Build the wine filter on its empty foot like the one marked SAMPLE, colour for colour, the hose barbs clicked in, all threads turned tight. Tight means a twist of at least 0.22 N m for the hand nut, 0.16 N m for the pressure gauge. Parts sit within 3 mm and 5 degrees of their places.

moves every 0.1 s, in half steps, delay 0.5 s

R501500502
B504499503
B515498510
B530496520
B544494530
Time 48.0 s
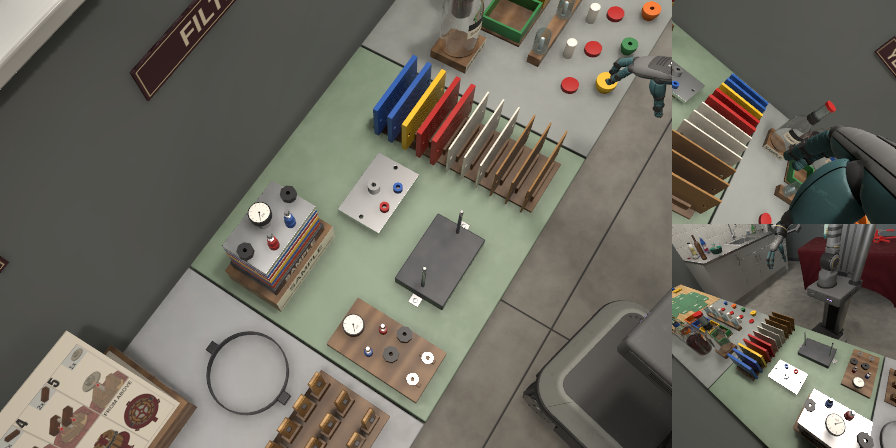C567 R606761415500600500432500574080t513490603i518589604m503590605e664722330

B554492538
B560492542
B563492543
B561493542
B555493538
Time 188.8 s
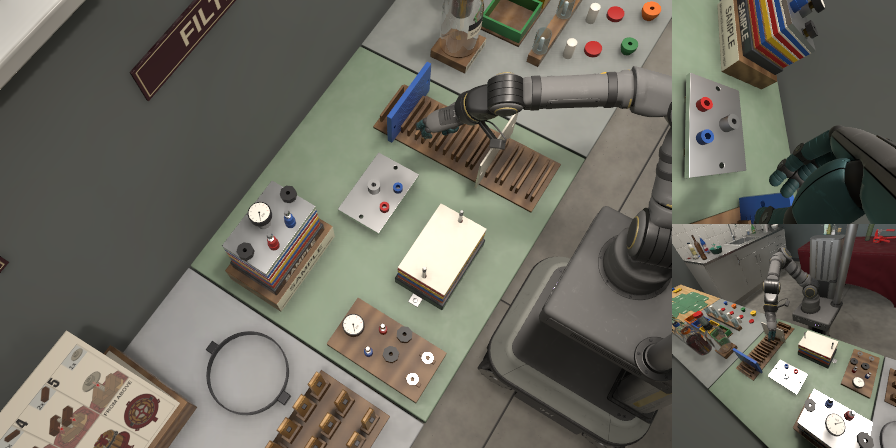C567 R523811432496597524400496500020t513523604i518556606m503556605e628764410

R488538578489518509500
R492538562
R495534541
R497528525
hold
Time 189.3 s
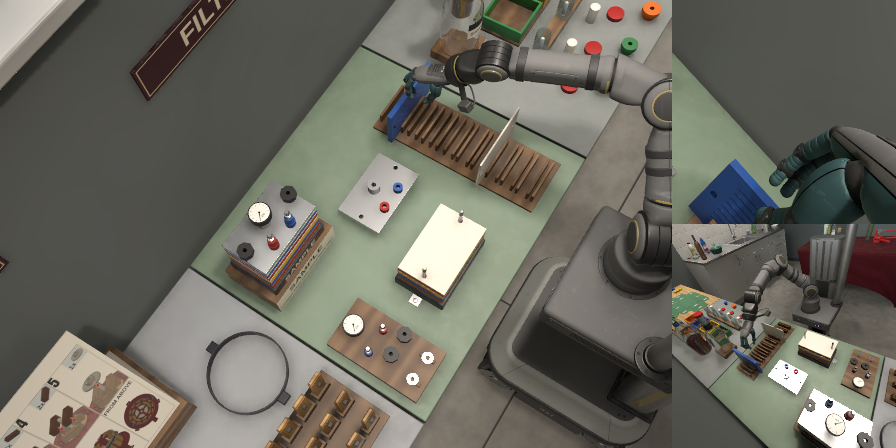C567 R515814456479598499414482548020t513523604i518556606m503556605e622770417

hold
hold
R500500500
hold
hold
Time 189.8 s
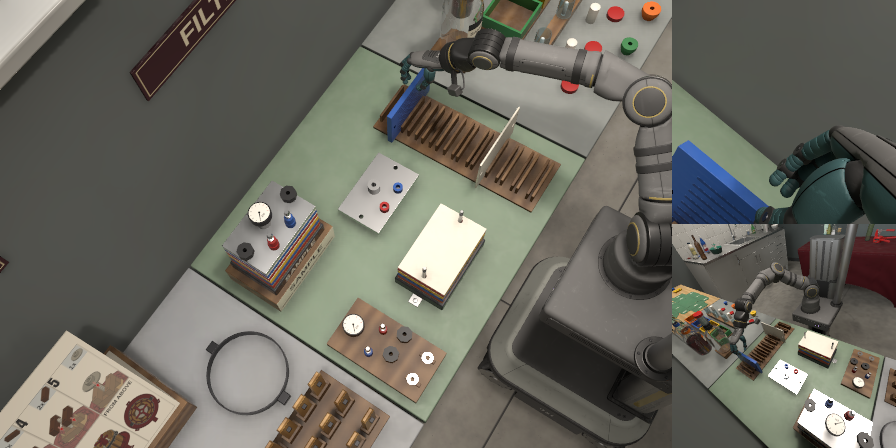C567 R513822468475597496419481555020t513523604i518556606m503556605e618778422

hold
hold
hold
R501500497
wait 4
R499512503
R500526504
R500538504
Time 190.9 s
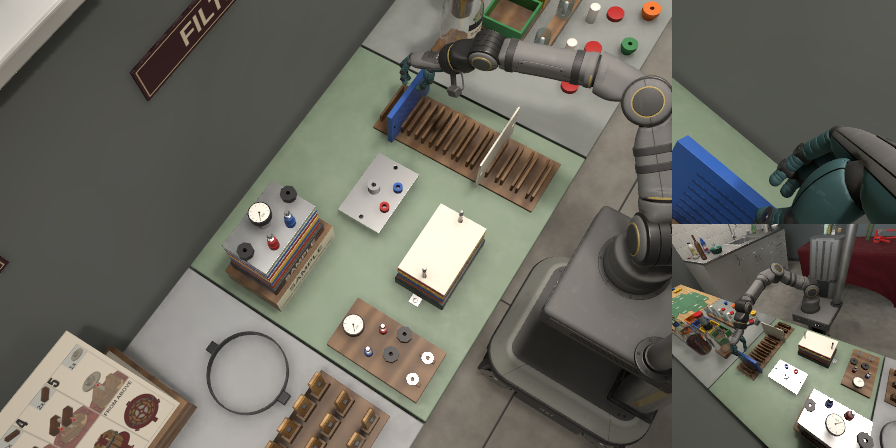C567 R513823468475597496419481555020t513523604i518556606m503556605e618778423

R499538503
R500528500
hold
hold
hold
hold
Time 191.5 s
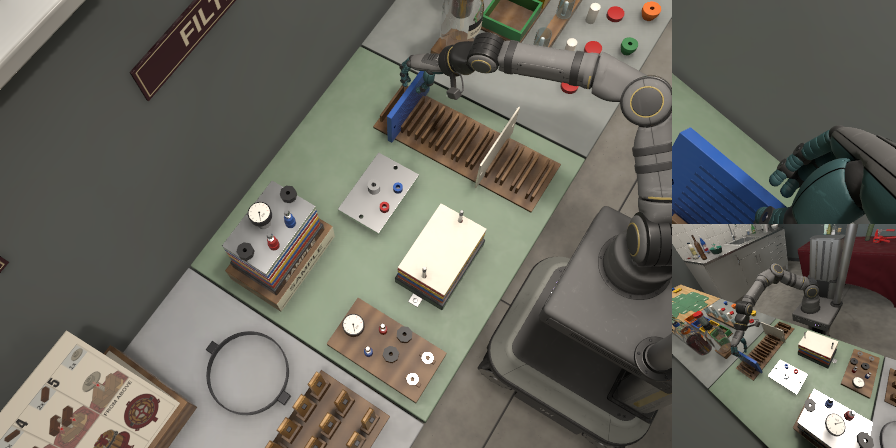C567 R513826469475597496419481555020t513523604i518556606m503556605e618779423

Rt501510499i500494500m500499500
Rt502516496
Rt502516496
Rt502517494m500499500
Rt502518492i499493498
Rt502519490
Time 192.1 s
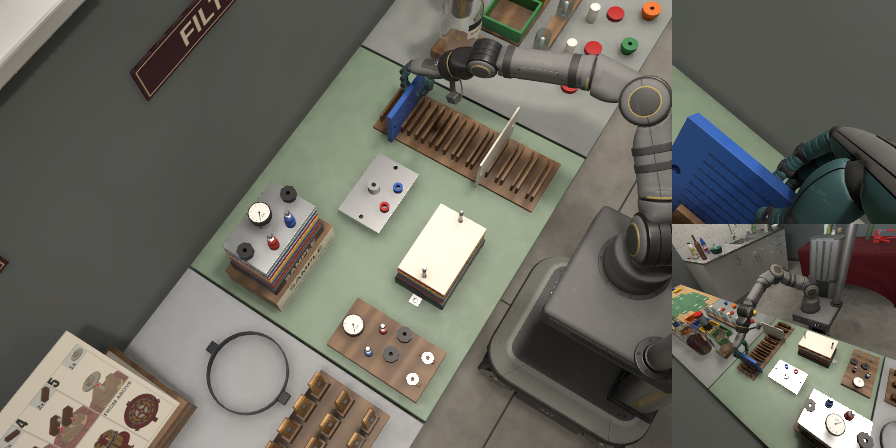C567 R513829469475597496419481555019t513523604i518555606m503556605e618779424

Rt502517492i499490497m500497500
Rt502515492i499489497m501495499
Rt502514493m501493498
Rm501491497
R500498500
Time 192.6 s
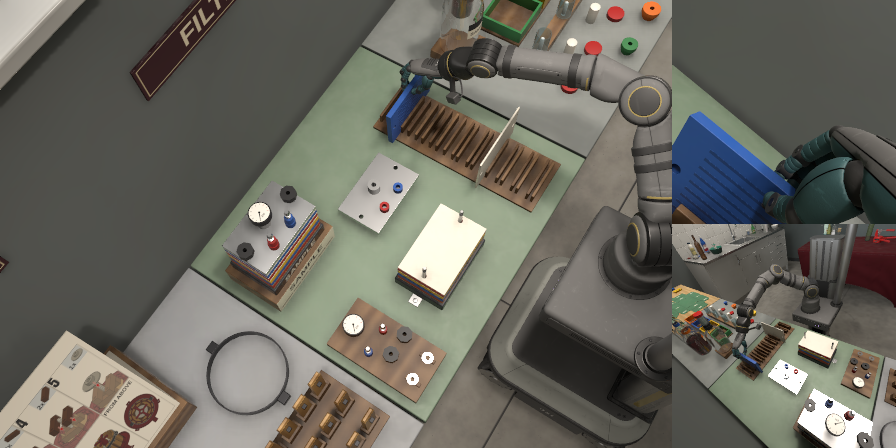C567 R513829469475597496419481555007t514536602i518555607m503556606e617779424

hold
Rm499498499
Rm499497498
R500490500m499496497
R500474500m499495497
R500448500m500493497
R500418500m501492497
R502392499
R501370497e492480484
R505372482507492496500
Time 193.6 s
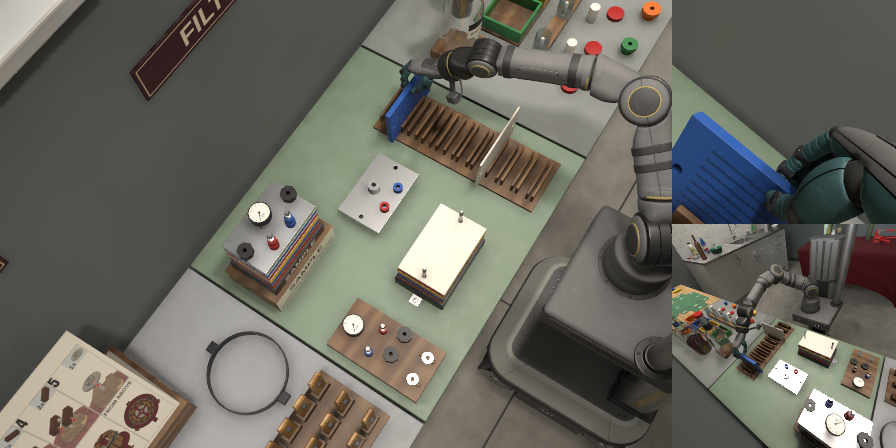C567 R513829469475597496419481555006t514537602i517556607m503556605e617779424

R510388460517478489500
R519422433529462479500
R528454409540448470500
R534482393549440465500
R539496386554434461500e544460465
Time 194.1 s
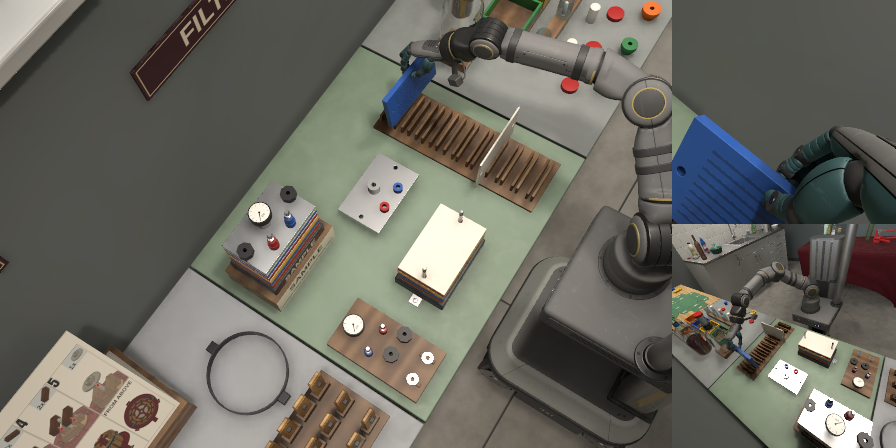C567 R513811469475597496419481555006t515537602i517556607m503555605e617776421

R540504387554432459500
R540506392556430458500
R540508394556430458500
R540508399556430458500
R538508403554430459500
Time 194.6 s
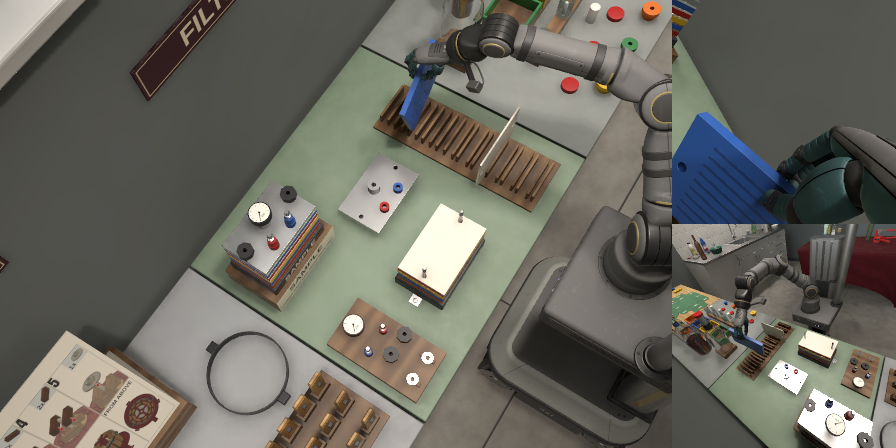C567 R518798454489598515404486525006t515537602i517556607m503555605e620769416

R536508407554430459500
R532506409554430459500e514488481
R530506413556430458500
R527506415556432458500
R522506415556432458500
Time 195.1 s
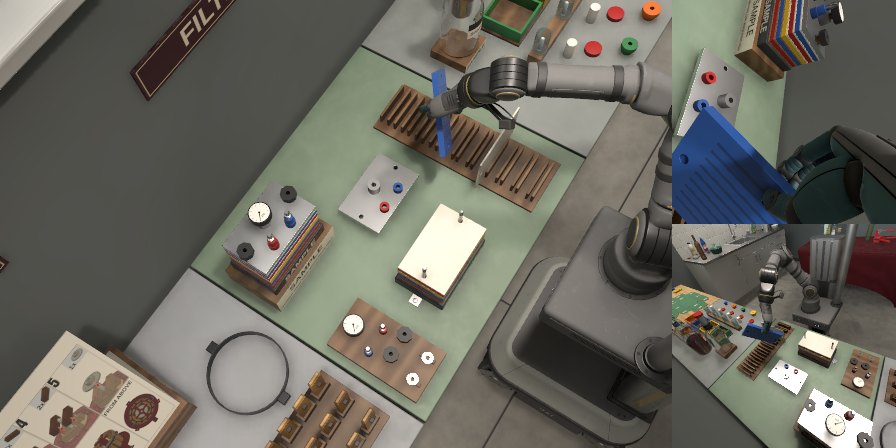C567 R527799434500587550404514477006t515537602i517556607m503555605e628762408

R518506416554432459500
R515506415554432459500
R510508415554430459500
R507508413555430460500
R501510412555432460500
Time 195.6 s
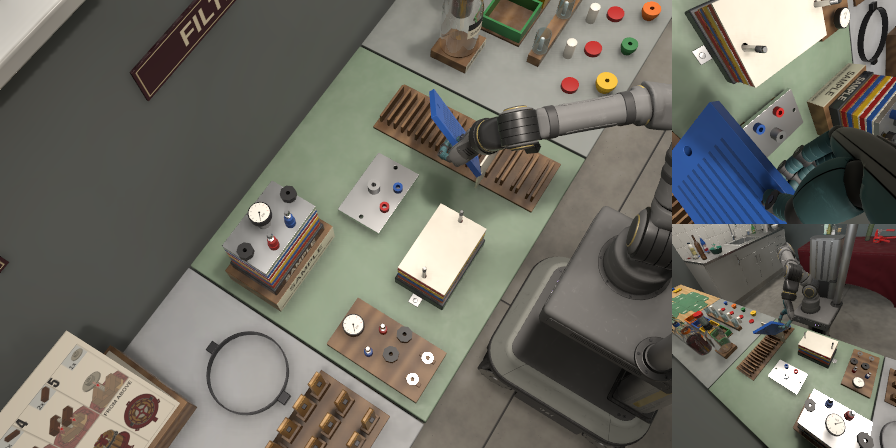C567 R533800417490562578432553449006t516537602i517556607m503554605e631759404

R496510408555432460500
R494514404554434461500
R493520398550438464500
R493526398542448469500
R496532401531462478500
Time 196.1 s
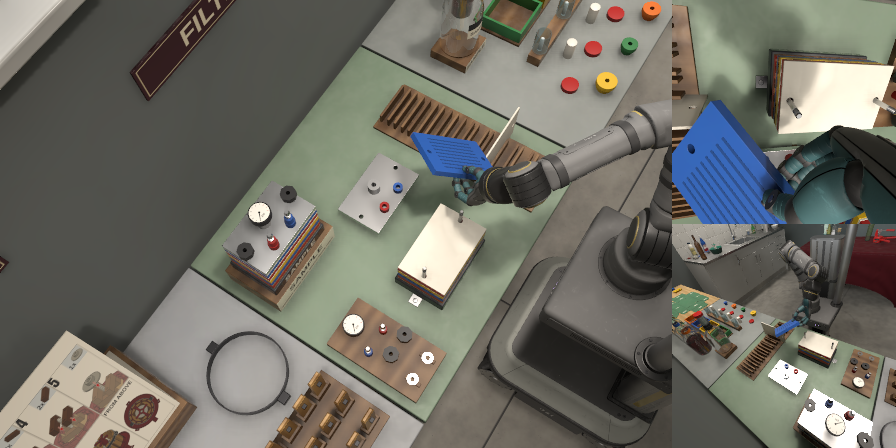C567 R535801400463536586477586454006t516537602i517556607m503554604e628757400

R499534413519476485500
R502534428
R503532448
R501526468
R502518485
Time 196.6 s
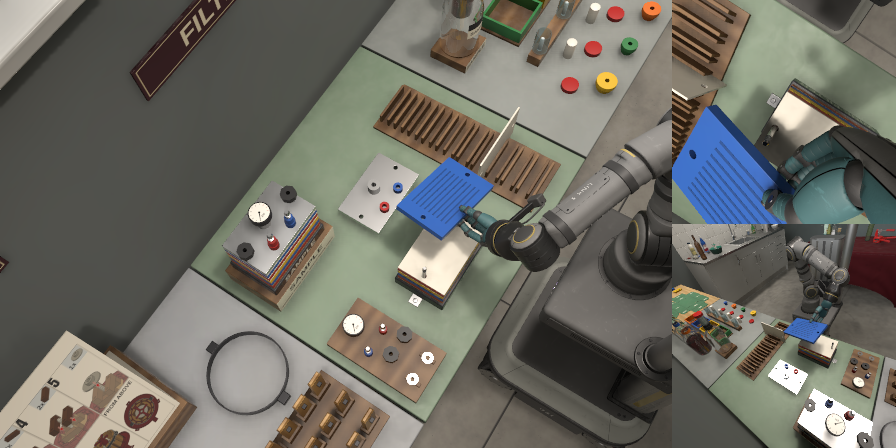C567 R533804379435520573514598486006t516537602i517556607m503554604e621752391

R501510494
hold
hold
hold
hold
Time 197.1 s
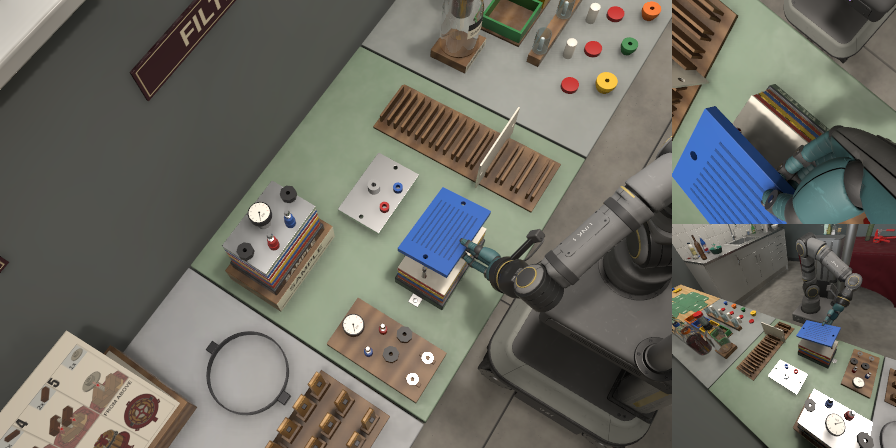C567 R533811367431519570519598493006t516536602i517556607m503554604e618749377

hold
R499498503
hold
hold
R498506501510500501500
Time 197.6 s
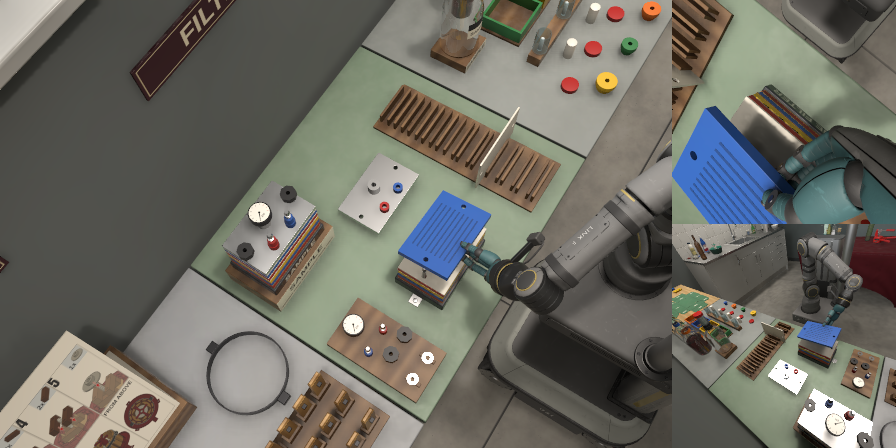C567 R533812366431519569519598493006t516536602i517556607m503554604e618749375

R498512501519498500500
R499520498526498500500
R498522497525498498500
R499522498519500500500
R500520500512500500500
R501520502
R499520503503500501500e499504479
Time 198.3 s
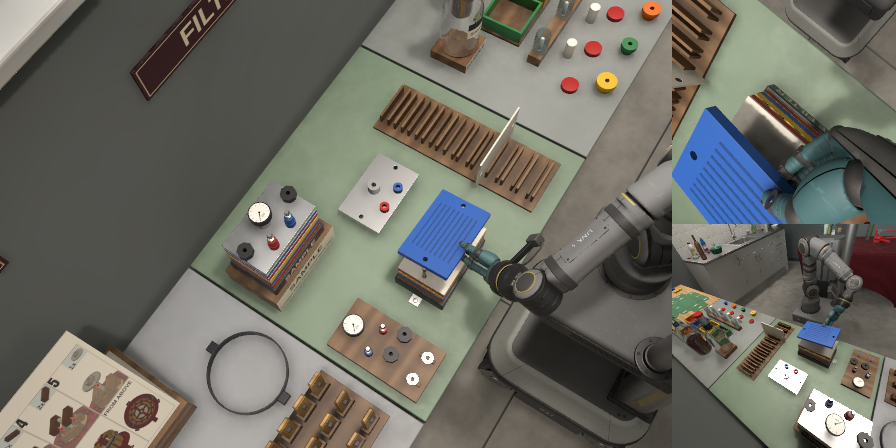C567 R533812366431516570519598497006t516536602i517556607m503554604e618749372

R499518503e497504483
R499518503e498504485
Re500502488
R501506502
hold
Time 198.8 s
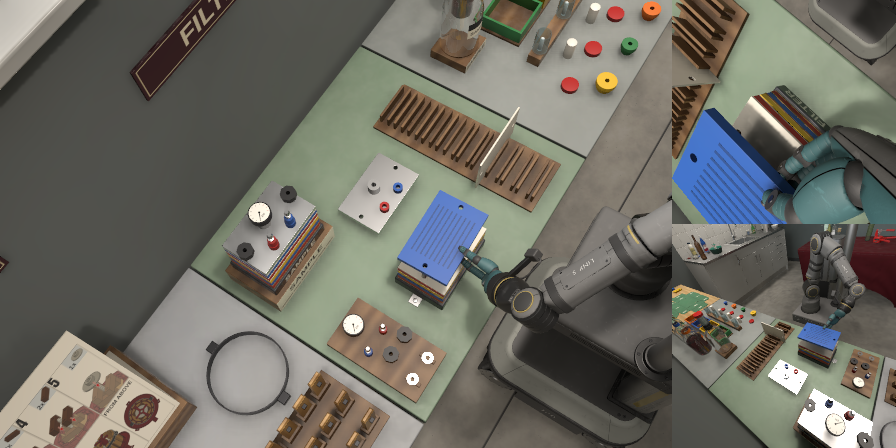C567 R533816365430508571520598509006t516536602i517556607m503554604e619750358

hold
R501500502496500500500
R500500500492502503500
R500500500489504502500
R500500500490504504500
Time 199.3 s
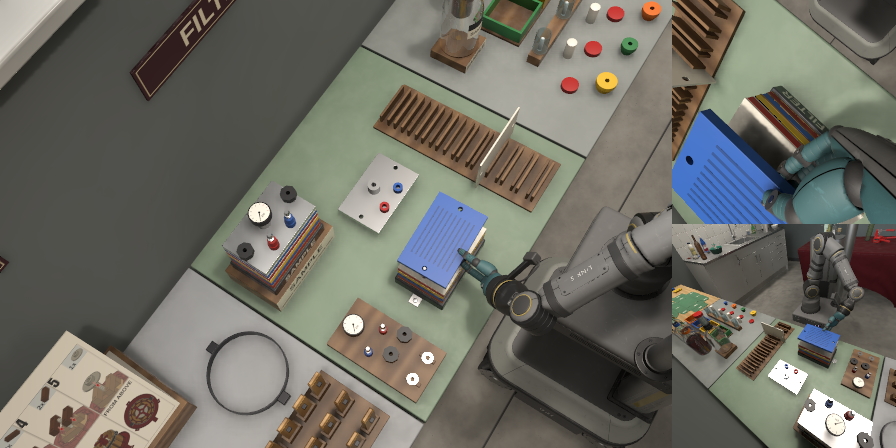C567 R532820366430507571519598510006t516536602i517556607m503554604e619750355

R501498502492504503500
R501498502
hold
hold
R499500503504498500500
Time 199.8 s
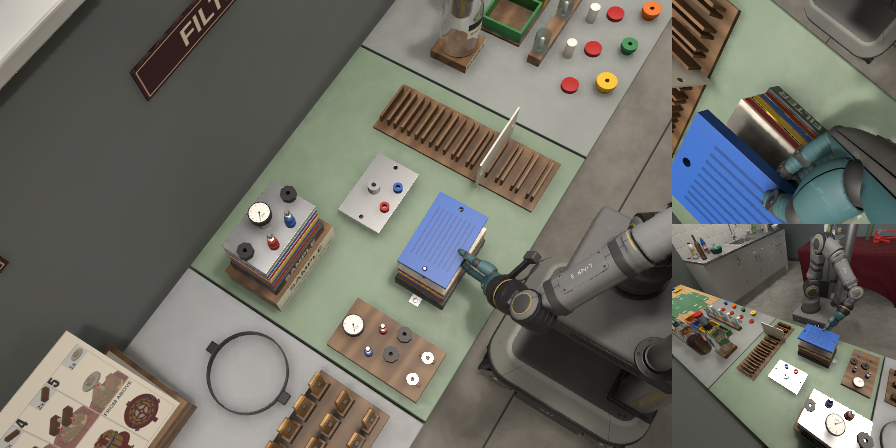C567 R533820365431509572519598506006t515537602i517556607m503555604e619750356

R498504504508498497500
R498508504506498494500
R498510504499500491500
R499510503494500487500
R499510503491500486500
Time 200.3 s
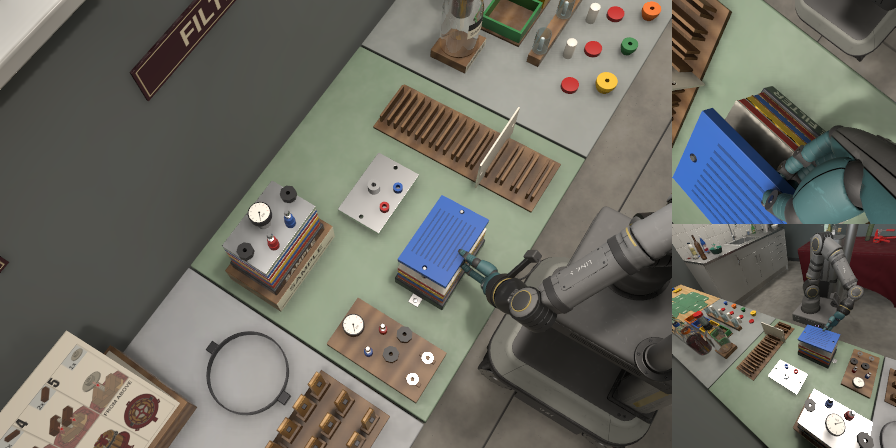C567 R533820365432511572518598503006t516536602i517556607m503554604e619750357

hold
R499504503
hold
hold
hold
